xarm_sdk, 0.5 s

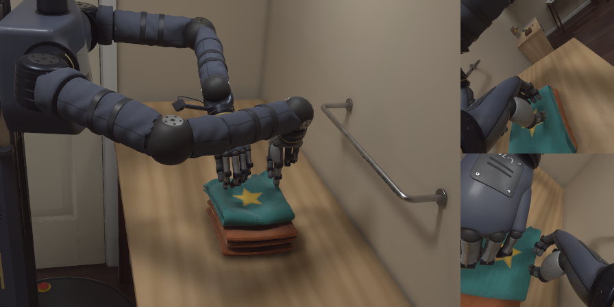R 595 -158 143, 1 -11 -99, -2 99 -11, 26, tips 15 26 124, 24 67 125, 7 67 125, -10 40 66, -21 39 59. L 471 -184 143, 4 -12 -99, -34 93 -13, 26, tips 15 -26 124, 21 -67 125, 4 -68 125, -12 -68 122, -27 -70 109. Camera 378 -1441 864, 7 89 -46, 100 -4 7
right.set_servo_cartesian([595.5, -158.0, 143.0, -173.6, 0.3, -178.9])
right.set_gripper_position(230)
right.move_thumb(15.2, 26.2, 124.1)
right.move_index(23.7, 67.4, 125.2)
right.move_middle(6.8, 67.0, 125.3)
right.move_ring(-10.0, 40.1, 66.0)
right.move_little(-21.5, 39.0, 59.3)
left.set_servo_cartesian([470.6, -183.6, 142.5, -172.6, -0.5, -160.0])
left.set_gripper_position(233)
left.move_thumb(15.0, -26.3, 124.3)
left.move_index(20.9, -67.3, 125.3)
left.move_middle(3.8, -67.8, 125.0)
left.move_ring(-12.2, -68.2, 121.6)
left.move_little(-27.1, -70.2, 108.9)

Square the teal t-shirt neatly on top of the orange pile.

right.set_servo_cartesian([602.3, -195.8, 130.8, -179.1, 0.1, -179.2])
right.set_gripper_position(229)
right.move_thumb(15.2, 26.3, 124.1)
right.move_index(23.6, 68.0, 125.0)
right.move_middle(6.7, 66.9, 125.3)
right.move_ring(-9.9, 40.4, 65.9)
right.move_little(-21.0, 39.1, 59.1)
left.set_servo_cartesian([479.7, -219.7, 131.5, -177.8, 0.1, -159.1])
left.set_gripper_position(234)
left.move_thumb(14.9, -26.3, 124.4)
left.move_index(20.9, -68.1, 125.4)
left.move_middle(4.1, -67.9, 125.4)
